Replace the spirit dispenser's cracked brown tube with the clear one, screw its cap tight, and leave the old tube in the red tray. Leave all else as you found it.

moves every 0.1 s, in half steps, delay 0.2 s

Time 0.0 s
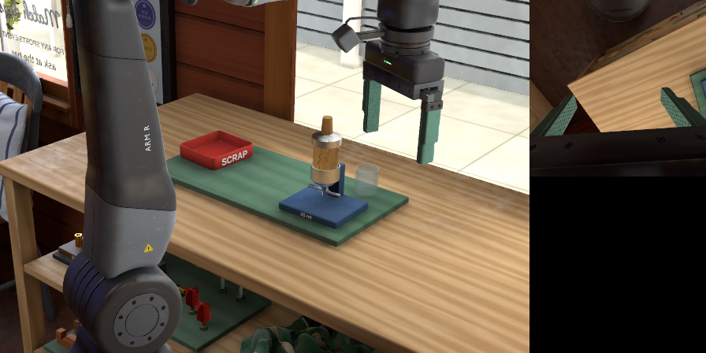C524 R545611520500600500453500588110e460540487

hold
B499505500
B495516500
B491531500
B487544500
B485552500
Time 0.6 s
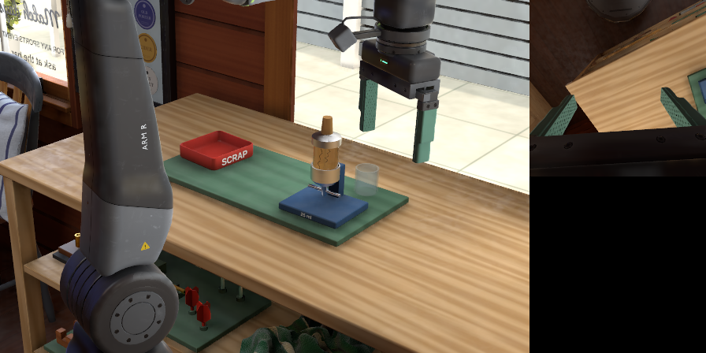C524 R543611522499600500453500588110e458540489

B484554500
B486550500
B489539500
B493525500
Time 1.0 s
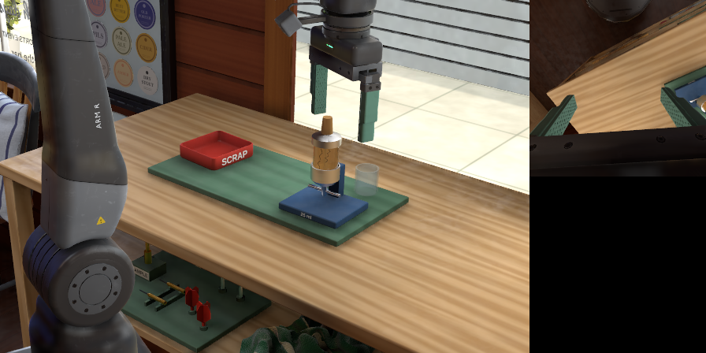C524 R529611537500600500453500588110e443540504

hold
hold
hold
hold
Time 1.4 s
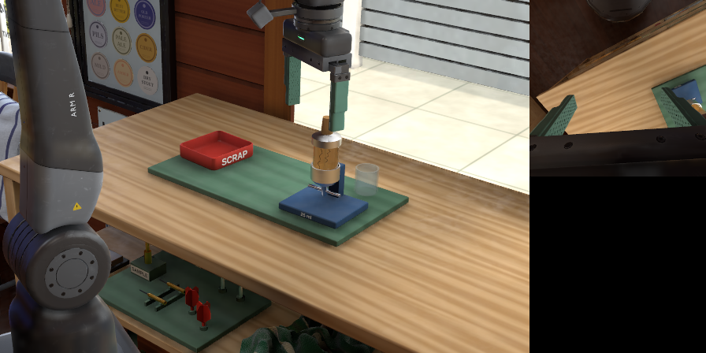C524 R519611547500600500453500588110e435540513

hold
hold
hold
R500500504500506500470
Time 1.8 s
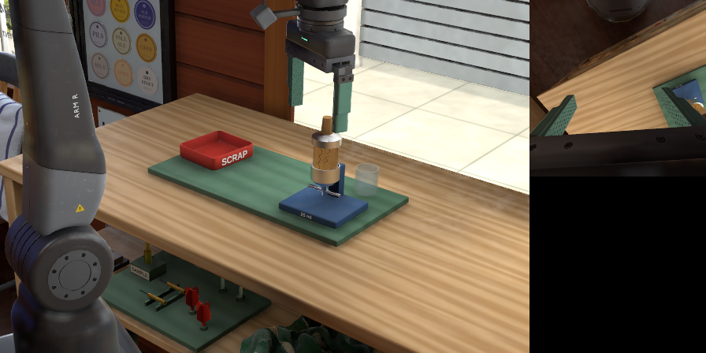C524 R520611546500600500453500588110e435540512

R502500524500534500500
R507502548500566500500
R513508572500582500500
R516516588500584500500
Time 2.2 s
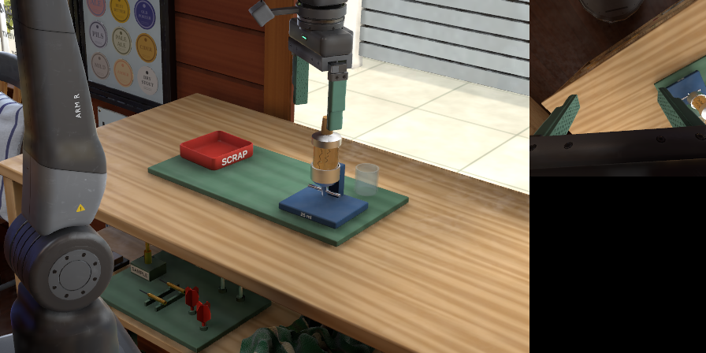C524 R521611549500600500468500595091e436540513

R516522596502584500500
R516526598502586500500
R516528598502586500500
R516532598500584500500
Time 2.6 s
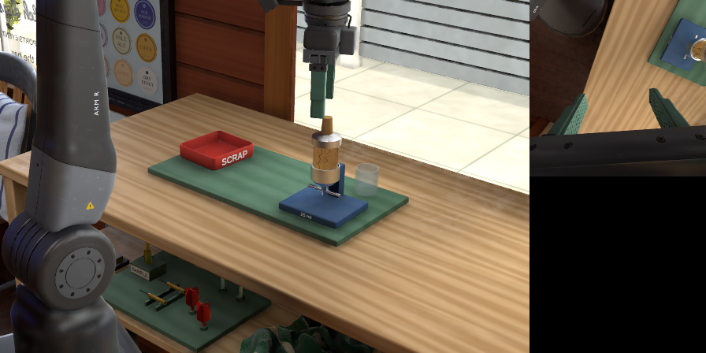C524 R524615568500600500529500596080e444541521

R516534596500584500500
R516536594502586498500
R516536594502586498500
R516536592502584500500
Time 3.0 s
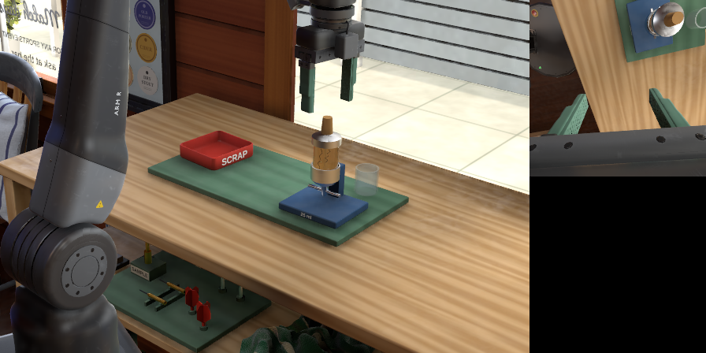C524 R528622589499600499580501561080e454545533

R516536592502584500500
R514532588502584500500
R511522574502586500500
R509514556500580498500
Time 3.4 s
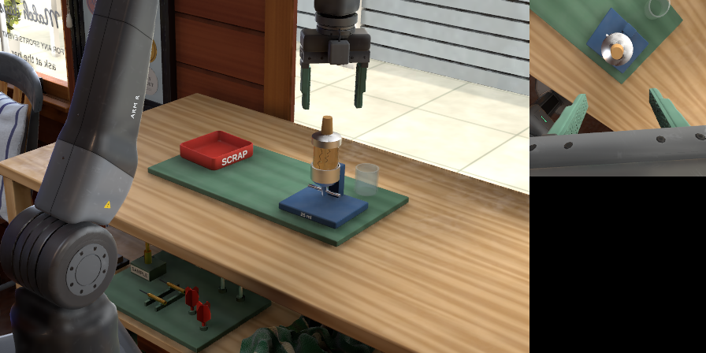C524 R532630609500600500600500503080e462551547

R505506530500550498500
R500502510502518500500
hold
hold
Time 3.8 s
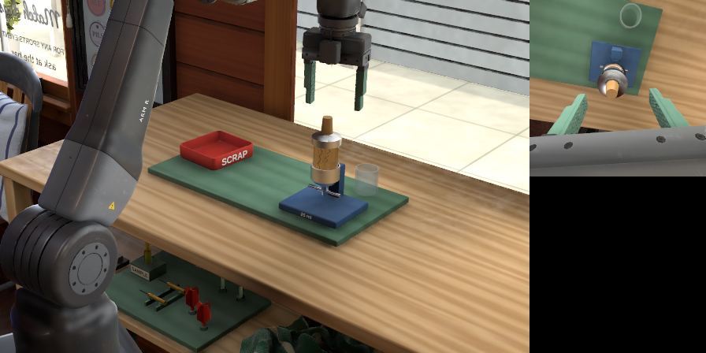C524 R533633619500600499591500459080e467557557

hold
hold
R498496496
R498496494
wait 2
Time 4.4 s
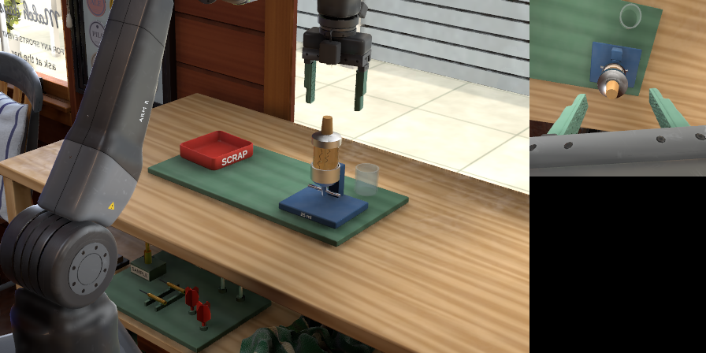C524 R533633619500600500591500458080e467557557

hold
R492528498
R486556500
R486566500
R490560498
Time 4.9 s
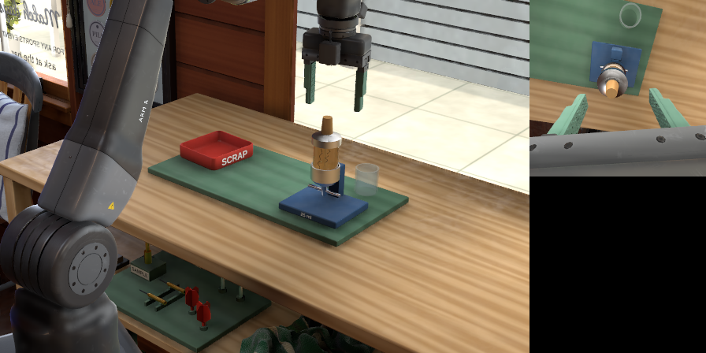C524 R533635619500600500591500458080e466557557

R494548498
R498534498500500500460
R500516498500500500460
R500504498500500500460
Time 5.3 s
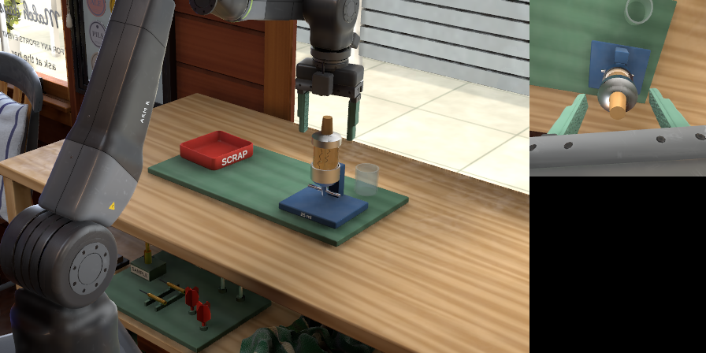C524 R531648619500600500591500458080e467558559

hold
R498498496500500500460
R498498496500500500460
R498498496500500500490
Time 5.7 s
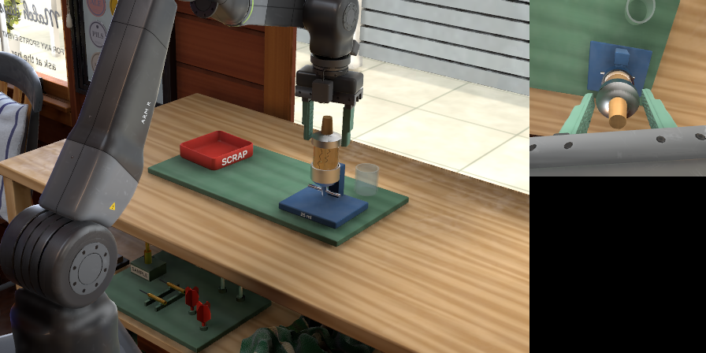C524 R531650619500600500591500458053e468559560

R498498496500500500490
R498498496500500500490
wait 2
R498500496500456500500
R498502496500414500500
R498502496500394500500
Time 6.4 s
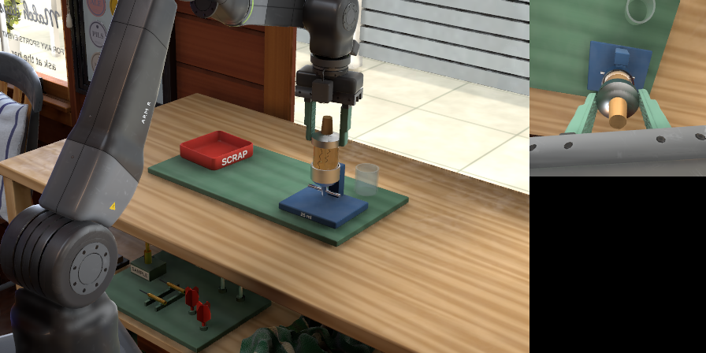C524 R531650619500600500592500461052e468559560

R500502496500392500500
R500502496500392500500
R500502496500392500500
R500500496500392500500
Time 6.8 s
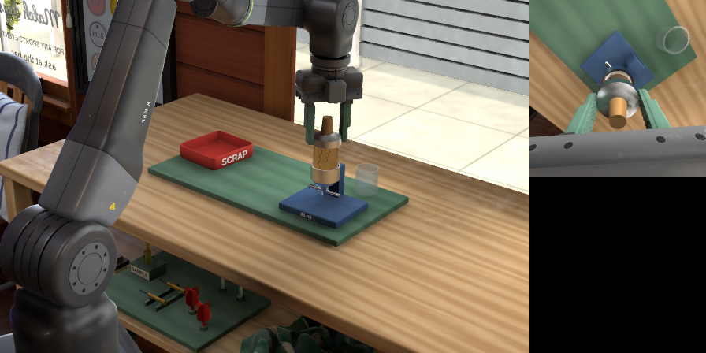C524 R531650619500600500594500535052e468559560

R500500498500392500500
R500498498500392500500
R500498498500392500500
R500498498500392500500
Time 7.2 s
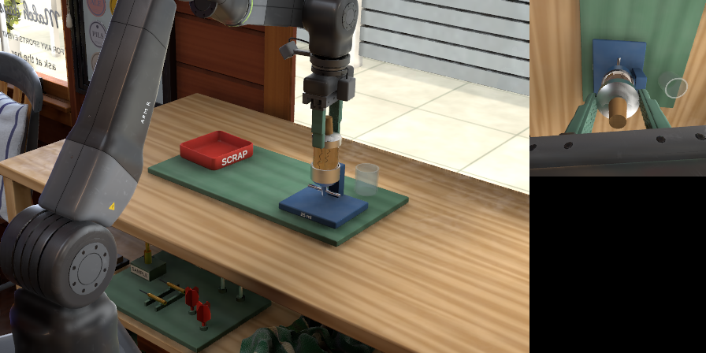C524 R530650619500600500542500591052e468559560

R500498498500392500500
R500498498500392500500
R500498498500390500500
R500498498500390500500
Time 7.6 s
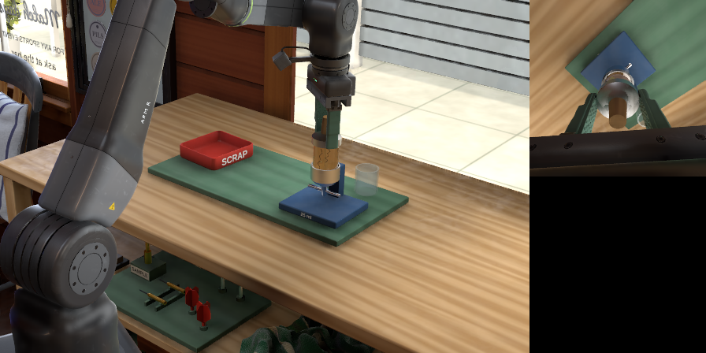C524 R530650619500600500466500594052e468559560

R500498498500392500500
R500498498500392500500
R500498500500394500500
R500498500500394500500
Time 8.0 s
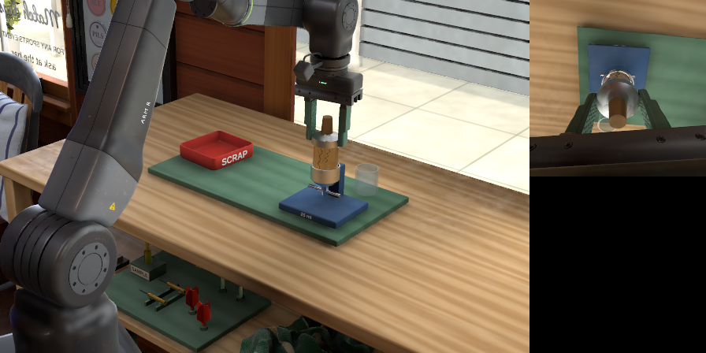C524 R531650619500600500409500541052e468559560

R500498500500392500500
R500498500500392500500
R498498500500394500500
R498498500500394500500
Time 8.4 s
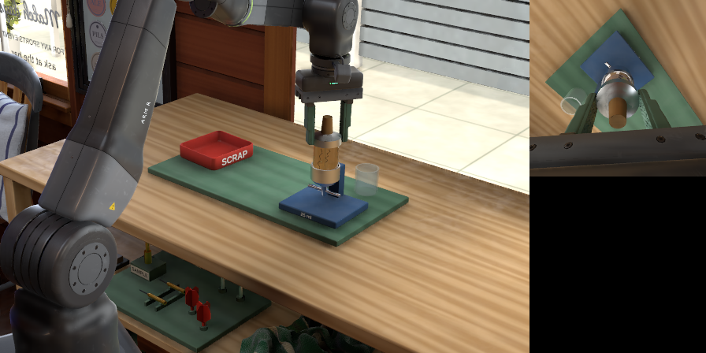C524 R531650619500600499406500465052e468559560

R498498500500392500500
R498498498500392500500
R498498498500394500500
R498498498500394500500
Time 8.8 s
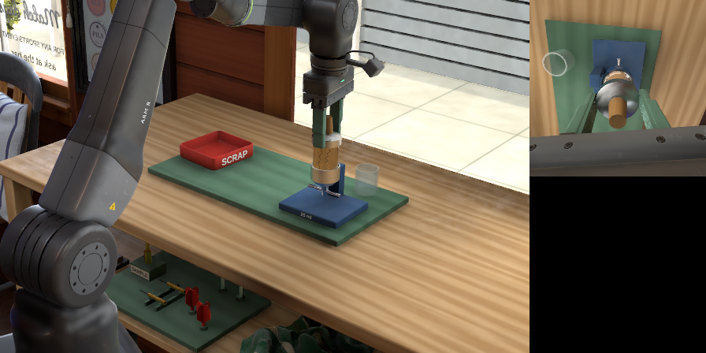C524 R531650619500600500458500409052e467558559

R498498498500392500500
R498498498500392500500
R498498498500400500500
R498498498500438500500
